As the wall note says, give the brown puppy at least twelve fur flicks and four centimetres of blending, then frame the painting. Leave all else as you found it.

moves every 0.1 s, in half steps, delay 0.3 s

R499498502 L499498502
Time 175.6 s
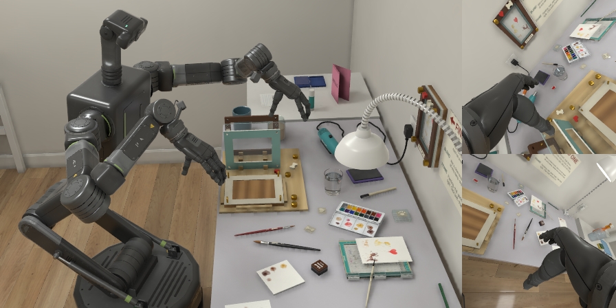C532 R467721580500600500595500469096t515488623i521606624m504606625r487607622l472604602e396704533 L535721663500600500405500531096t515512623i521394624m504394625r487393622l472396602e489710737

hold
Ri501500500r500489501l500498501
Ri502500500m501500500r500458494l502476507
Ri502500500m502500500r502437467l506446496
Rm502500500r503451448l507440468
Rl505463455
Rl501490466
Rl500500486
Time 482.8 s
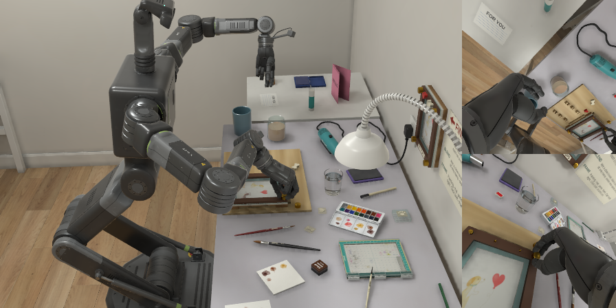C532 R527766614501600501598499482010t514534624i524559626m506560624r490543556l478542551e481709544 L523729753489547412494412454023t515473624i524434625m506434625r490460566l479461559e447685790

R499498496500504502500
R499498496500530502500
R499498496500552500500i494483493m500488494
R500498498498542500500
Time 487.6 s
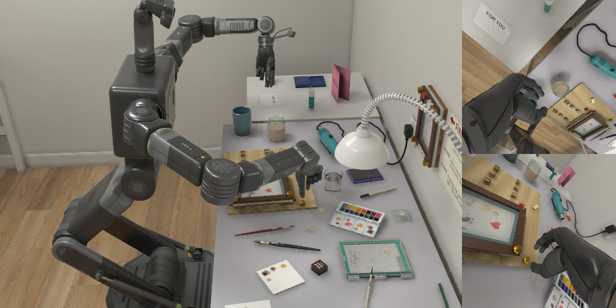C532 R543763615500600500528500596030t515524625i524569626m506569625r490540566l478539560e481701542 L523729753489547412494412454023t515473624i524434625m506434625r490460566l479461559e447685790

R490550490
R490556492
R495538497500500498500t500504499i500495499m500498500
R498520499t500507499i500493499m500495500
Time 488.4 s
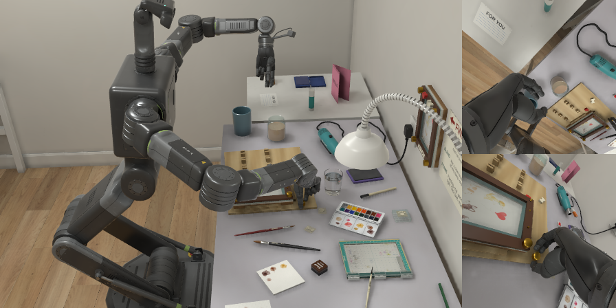C532 R542774614500600500528500596023t515528624i524566625m506567625r490540566l478539560e480706542 L523729753489547412494412454023t515473624i524434625m506434625r490460566l479461559e447685790

Rt500504500i500492499m500495500
Rt500499500i499492499m500501500
R497502497t500504499i499497499m500498499
Rt501510497i498496498m500496498r500500498l501501498
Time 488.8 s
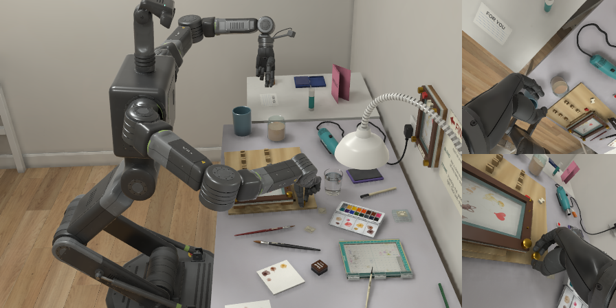C532 R542774614500600500528500596015t515532624i524562626m506562626r490540566l478539560e480706542 L523729753489547412494412454023t515473624i524434625m506434625r490460566l479461559e447685790

Rt502515495i498494497m500494497r500500497
Rl501501497
R499496496i499492497m500494497r500500497
R498472500500490500500t501512497r500500497l500500498e507484503
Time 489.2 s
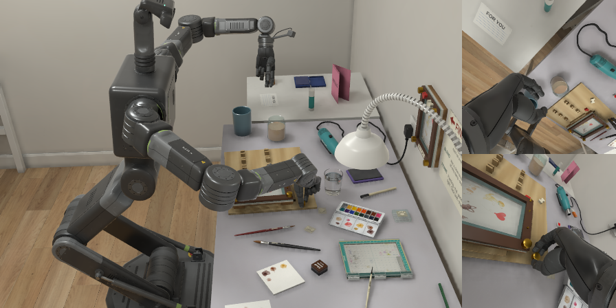C532 R542774614500600500528500596014t515532625i524560626m506561625r490540565l479539559e480707542 L523729753489547412494412454023t515473624i524434625m506434625r490460566l479461559e447685790

R496444507500476500500l500500498e512474506
R489430525500444500500i498493498m500494498r500500497l500500498e531480530
R482434545500412500500e553488560
R478454565500392500500t502513496r499501497l500501498e568496591
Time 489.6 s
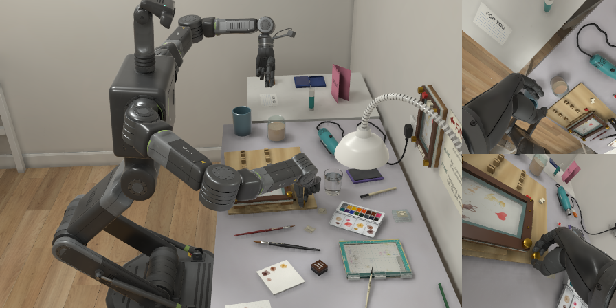C532 R542772614500600500526500597012t515533624i525560625m506561625r491540562l479540556e481705542 L523729753489547412494412454023t515473624i524434625m506434625r490460566l479461559e448685790

R475476571500388500500e571500611
R472490574500388502500e566502626
R472494572500388500500r500501498l500501498e558496634
R473498570500388500500e545494642
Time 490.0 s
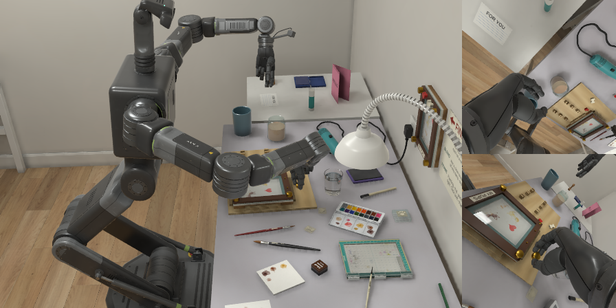C532 R540760623501600500471500596012t515533624i524560626m506561625r490540559l479540554e490702553 L523729753489547412494412454023t515473624i524434625m506434625r490460566l479461559e447685790

R473500568500388500500e533492644
R475504567500388500500r500502499e518492642
R476506563500390498500e508492634
R479504552500410500500e498492605
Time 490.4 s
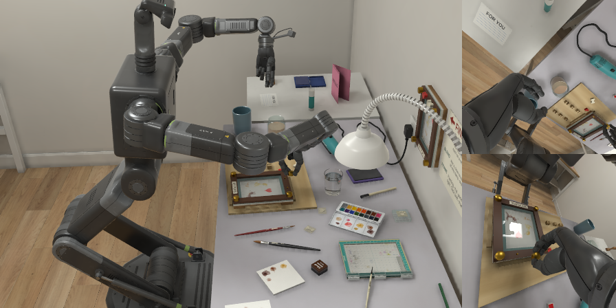C532 R535759636500600500416500554012t515533624i524560626m506561625r490541557l478541552e502702580 L523729753489547412494412454023t515473624i524434625m506434625r490460566l479461559e447685790

R482502539500430500500
R490500521500460500500
hold
hold
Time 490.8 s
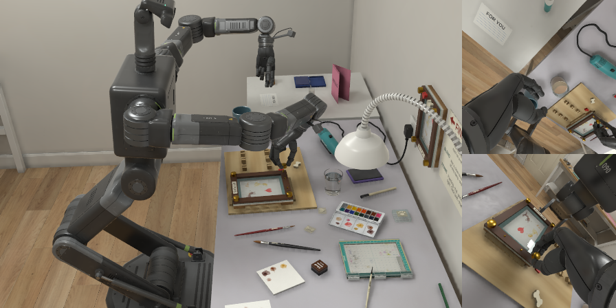C532 R530760652500600500404500471012t515533624i524560626m506561625r490543555l478542551e505700605 L523729753489547412494412454023t515473624i524434625m506434625r490460566l479461559e447685790

hold
hold
hold
hold
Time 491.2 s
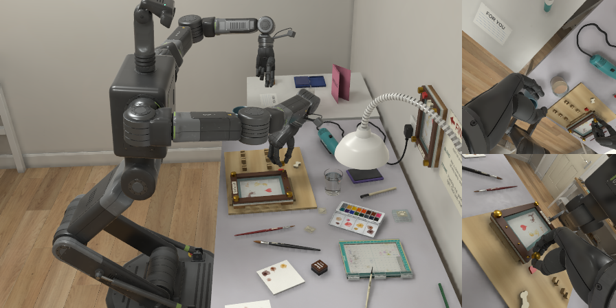C532 R529760654499600500411500455012t515533624i524560626m506561625r490543555l478542551e504700610 L523729753489547412494412454023t515473624i524434625m506434625r490460566l479461559e447685790

hold
R502512491
R505524487
R504522489
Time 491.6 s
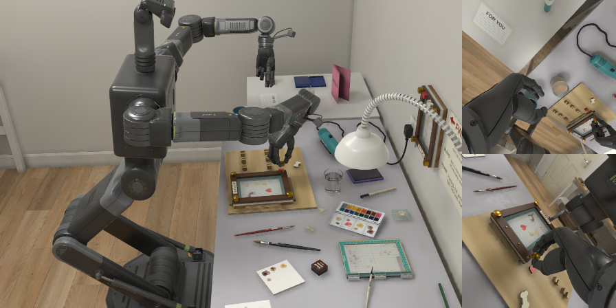C532 R529760655500600500411500455012t515533624i524560626m506561625r490543555l478542551e504700610 L523729753489547412494412454023t515473624i524434625m506434625r490460566l479461559e447685790

R501510496
R498504499500500498500
R496502499
R498502499
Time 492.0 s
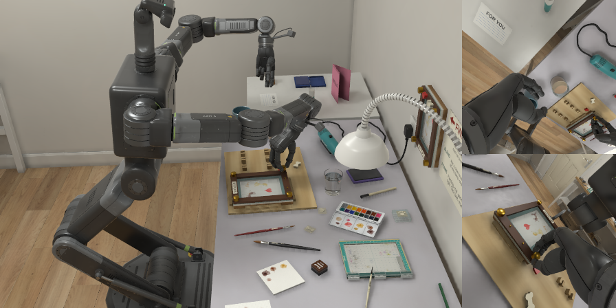C532 R530764653499600500411500455012t515533624i524560626m506561625r490543555l478542551e504702610 L523729753489547412494412454023t515473624i524434625m506434625r490460566l479461559e447685790

R499502496
R498502499
R498502499
hold
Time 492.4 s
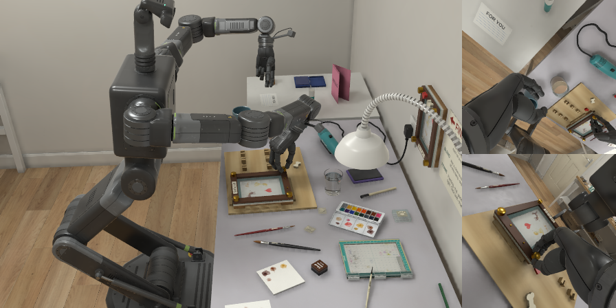C532 R530765653500600500411500455012t515533624i524560626m506561625r490543555l478542551e504702610 L523729753489547412494412454023t515473624i524434625m506434625r490460566l479461559e447685790

hold
R500500498500548500500
R500500498502594500500e504514448
R497500497502618500500
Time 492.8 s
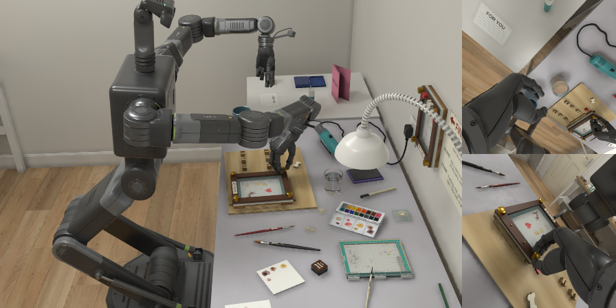C532 R530766653500600500411500455012t515533624i524560626m506560625r490543555l478542551e504703610 L523729753489547412494412454023t515473624i524434625m506434625r490460566l479461559e447685790

R497500497500620500500
R498500499500620500500e490516387
R498500499502620500500
R498498499502620500500e473506381
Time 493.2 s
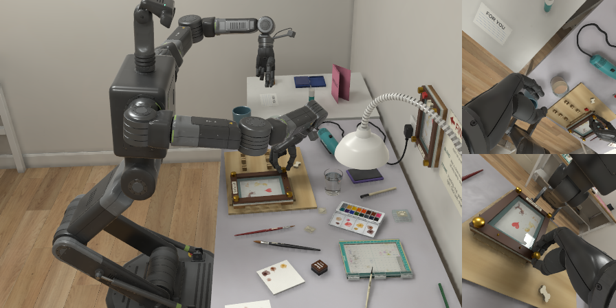C532 R530766653501600500400501506012t515533624i524560626m507560625r490543555l478542551e504705600 L523729753489547412494412454023t515473624i524434625m506434625r490460566l479461559e447685790

R498498499502618500500
R498500499502608500500e472482412
R498498500504598499500e483446436
R498498500502586500500e495410462
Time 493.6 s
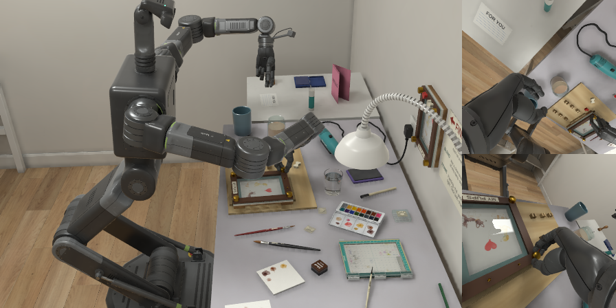C532 R530766653501600499440502580012t515533624i524560626m507560625r490543555l478542551e500708576 L523729753489547412494412454023t515473624i524434625m506434625r490460566l479461559e447685790

R498498500502570500500e504412489
R498498500502560501500
R498498499502556501500e504446509
R498500499500554500500
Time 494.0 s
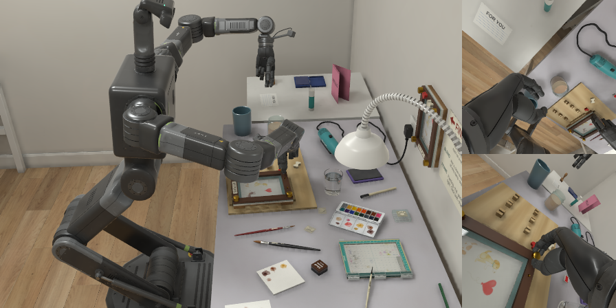C532 R530766653501600499507501600012t515533624i524560626m506560625r490543555l478542551e496697562 L523729753489547412494412454023t515473624i524434625m506434625r490460566l479461559e447685790

R496500501500558500500
R498500500500566500500
R498498500502570500500
R500498500502580500500
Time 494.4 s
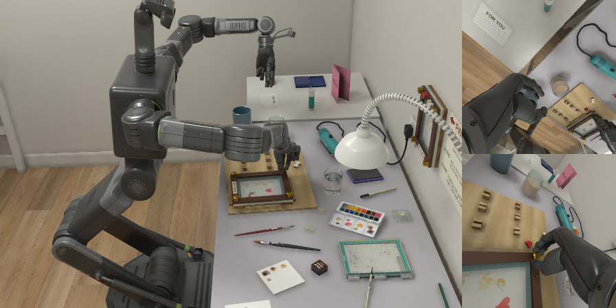C532 R530766653500600499546501589012t515533624i524559625m506560625r490543555l478542551e497685563 L523729753489547412494412454023t515473624i524434625m506434625r490460566l479461559e448685790

R500500500500600500500e517544547
R500500500500616500500
R500498500500622498500t504514496i499495499m499494498e528536594
R500500500498622500500
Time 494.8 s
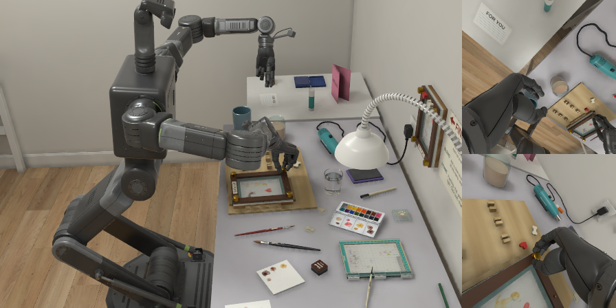C532 R530766653499600500583501556012t514533624i524559625m506560625r490543555l478542551e498693564 L523729753489547412494412454023t515473624i524434625m506434625r490460566l479461559e447685790

R500498500498622500500e516540605
R500498498498606500500e509526592
R498498499498582500500e506500572
R498498499498550500500t502507498i499497499m500497499e505486548
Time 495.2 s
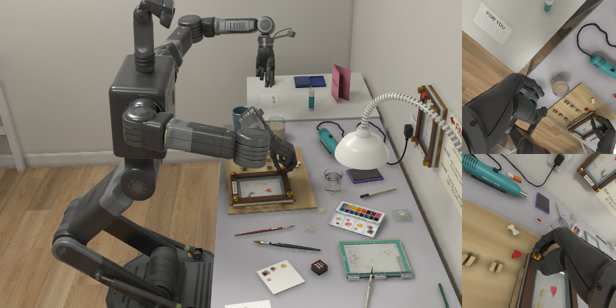C532 R530766653500600501597501476012t514533624i524559626m506560625r490543555l478542551e503701581 L523729753489547412494412454023t515473624i524434625m506434625r490460566l479461559e448685790

R500498498498524500500t500499500i500499500m500499500
Ri500501500m500501500
R498498499500502502500t500498500i500502500m500501500
R498498499t501498500i500503500m500502500
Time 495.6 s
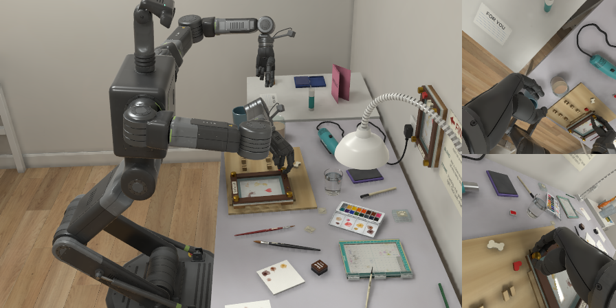C532 R530766653500600500568500426012t514533624i524560626m506561626r490543555l478542551e504702595 L523729753489547412494412454023t515473624i524434625m506434625r490460566l479461559e447685790

Rt501497500i500503500m500503500
Rt501493500i500509499m500509499r500498504l500499503
hold
Rm501505500r500498507l501498506
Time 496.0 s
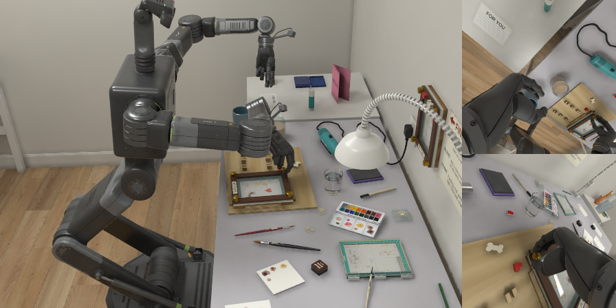C532 R530766653500600500565500424016t514531624i524561626m505562626r490543555l478542551e505702596 L523729753489547412494412454023t515473624i524434625m506434625r490460566l479461559e448685790

Rr500500504l500499503
Rr500500504l500500503
Rl500500502
Rr500500502
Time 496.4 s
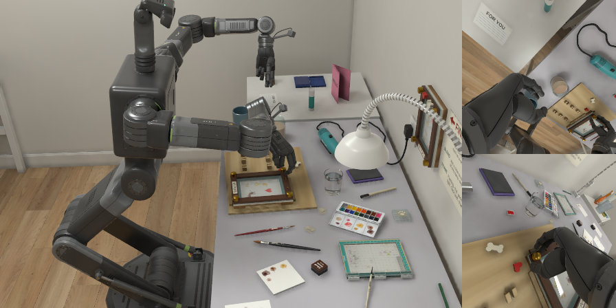C532 R530766653500600500565500424031t515524624i524570625m506571625r490541560l478540555e505702596 L523729753489547412494412454023t515473624i524434625m506434625r490460566l479461559e447685790

Rr500500502
Rl501500501
R498492499500474500500r500499501
R497484497500428500500e501464451
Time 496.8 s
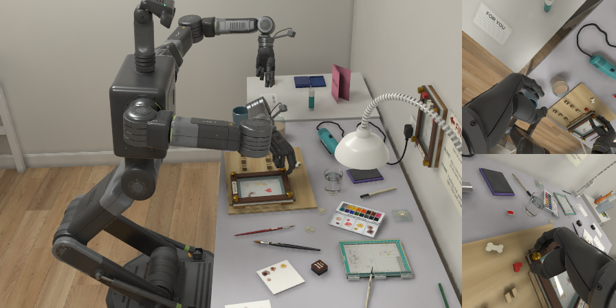C532 R530766653500600500565500424032t515523624i524571625m506571625r490541564l478540558e505702596 L523729753489547412494412454023t515473624i524434625m506434625r490460566l479461559e447685790

R499482494500394500500l500499501e497448417
R497488495502382500500e489454406
R497496497502382500500e480468404
R498498499500380500500
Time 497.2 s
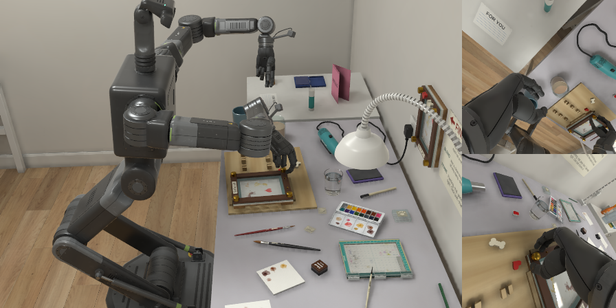C532 R530765653500600500574500433032t515523624i524571625m506571625r490541566l479540559e505699591 L523729753489547412494412454023t515473624i524434625m506434625r490460566l479461559e447685790

R498498499500386500500e473468420
R498498499502396500500
R500498498502404501500e485454469
R500498498502424501500e492442494
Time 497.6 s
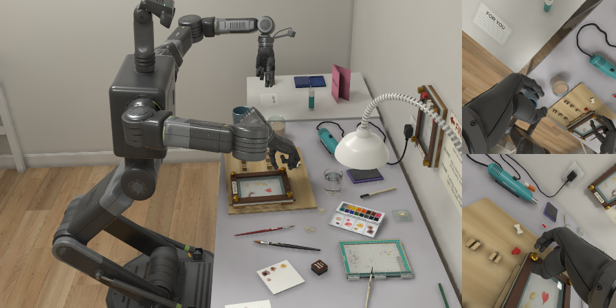C532 R530764653499600499598501521032t515523624i524571625m506571625r490540566l479539560e501691572 L523729753489547412494412454023t515473624i524434625m506434625r490460566l479461559e447685790

R502494500502444500500
R500496500502454500500
R501498498502456500500
R501498498500456500500e500524492
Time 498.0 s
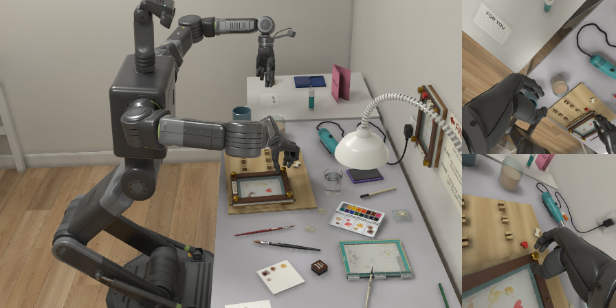C532 R529764652500600499563501578032t515523624i524571625m506571625r490540566l479539560e497682564 L523729753489547412494412454023t515473624i524434625m506434625r490460566l479461559e447685790

R500498500500450500500e499576476
R498500499500442502500e496606474
R499498496502436500500e496604491
R497498497502432500500
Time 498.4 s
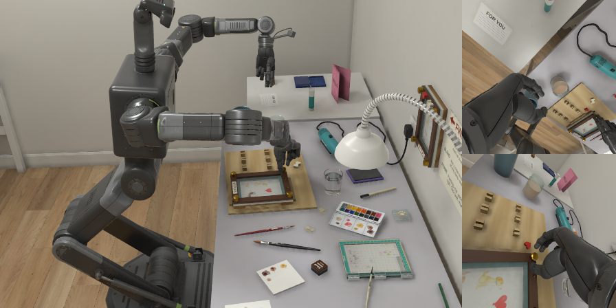C532 R530764653500600499535501594032t515523624i524571625m506571625r490540566l479539560e497678566 L523729753489547412494412454023t515473624i524434625m506434625r490460566l479461559e447685790

R498498499500418498500
R498498500500402498500
R500498500500390500500
R500498498500384500500
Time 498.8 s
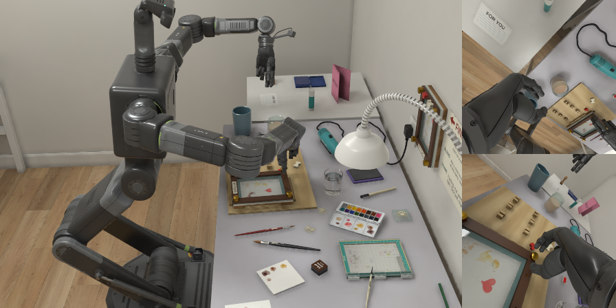C532 R530764652500600500498500600032t515523624i524571625m506571625r490540566l479539560e497698563 L523729753489547412494412454023t515473624i524434625m506434625r490460566l479461559e447685790

R498498499500380500500e524496622
R498498499500380498500t500502500i500499500m500498500
R500500498498380499500t500505500i500496500m500495500
R499504496498384499500m500495500e500486607
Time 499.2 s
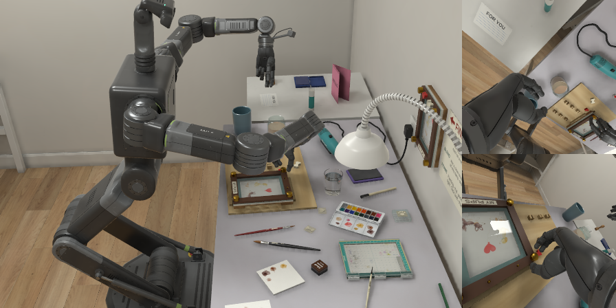C532 R530764653500600500426500567032t515523624i524571625m506571625r490540566l479539560e502704581 L523729753489547412494412454023t515473624i524434625m506434625r490460566l479461559e447685790

R499506496498402499500t500504500i500496500m500495500
R501506496497428497500t500504500i500496500m500495500
R501506498498460499500t500504500i500496500m500495500
R500502498500484498500t500504500i500496500m500494500
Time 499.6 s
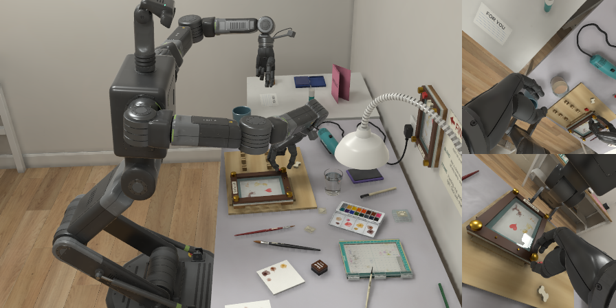C532 R530764653499600501401499488025t515527624i524567625m506567625r490540566l479539560e504702604 L523729753489547412494412454023t515473624i524434625m506434625r490460566l479461559e447685790

Rt500504500i500496500m500494500
Rt500499500i499496500m500500499
R500500498i499495500
R500500498500502500500t500503499i499500500m500497499
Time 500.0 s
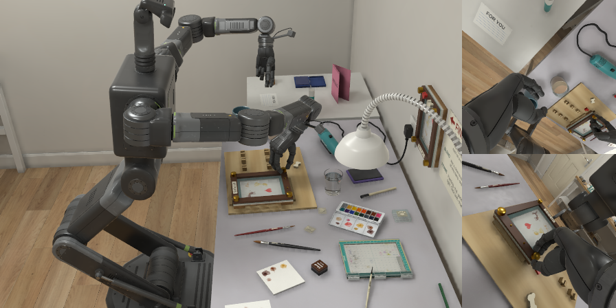C532 R530766653500600500410500456017t515531624i524563625m506562626r490540566l479539560e504701610 L523729753489547412494412454023t515473624i524434625m506434625r490460566l479461559e447685790

R500500498500516500500t501509498i499498499m500493499r500500499l500501499
R498498499500534500500t501513497i499496498m499492498r500500497l501500497
R499500496500566500500t501510497l501500497e504506464
R499500496500594500500r500500497l501501497
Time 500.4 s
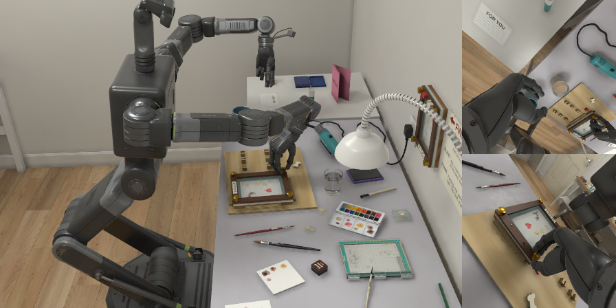C532 R530766653500600500411500455015t515530625i524560626m506561625r490540566l479539560e504701610 L523729753489547412494412454023t515473624i524434625m506434625r490460566l479461559e447685790

R499498496500610500500t501510497r500500497l501501497
R497498497500614500500t501511497i499495498m500493496r500500497e494512395
R497498497502616500500t501512497i499494498m500492496r500500497l500500498
R497498497502616500500t501513496r500500497l500500498e482500385
